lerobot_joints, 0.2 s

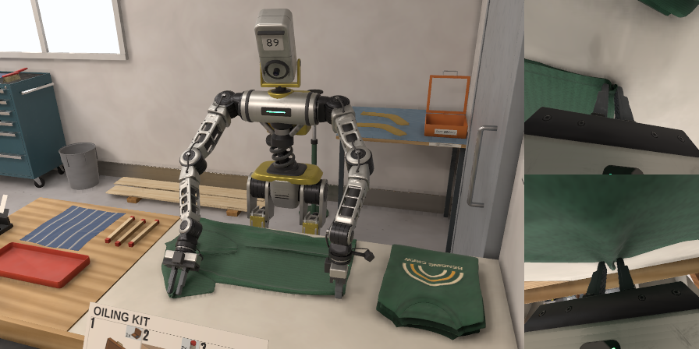R joints 58 13 -86 36 -157 23 63, 697 -170 817, 77 4 -64, -5 100 0, 20. L joints 69 27 -97 34 -87 65 100, 567 327 814, 0 0 -100, 100 5 0, 12. Torso joints 487. Base. Camera 1728 499 1729, -86 -30 -40, -31 95 -4
{"right_j1.pos": 57.9, "right_j2.pos": 13.0, "right_j3.pos": -85.6, "right_j4.pos": 35.6, "right_j5.pos": -157.3, "right_j6.pos": 22.7, "right_j7.pos": 63.2, "right_grip.pos": 18, "left_j1.pos": 69.1, "left_j2.pos": 27.3, "left_j3.pos": -96.9, "left_j4.pos": 34.1, "left_j5.pos": -86.8, "left_j6.pos": 65.3, "left_j7.pos": 100.1, "left_grip.pos": 11, "t1.pos": 486.9, "forward.pos": 0.0, "left.pos": 0.0, "turn_left.pos": 0.0}

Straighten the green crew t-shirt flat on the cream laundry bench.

{"right_j1.pos": 57.8, "right_j2.pos": 12.4, "right_j3.pos": -86.0, "right_j4.pos": 34.4, "right_j5.pos": -156.2, "right_j6.pos": 22.3, "right_j7.pos": 62.3, "right_grip.pos": 18, "left_j1.pos": 68.7, "left_j2.pos": 26.7, "left_j3.pos": -96.8, "left_j4.pos": 32.9, "left_j5.pos": -86.6, "left_j6.pos": 65.0, "left_j7.pos": 99.5, "left_grip.pos": 19, "t1.pos": 486.5, "forward.pos": -0.1, "left.pos": 0.0, "turn_left.pos": 0.0}
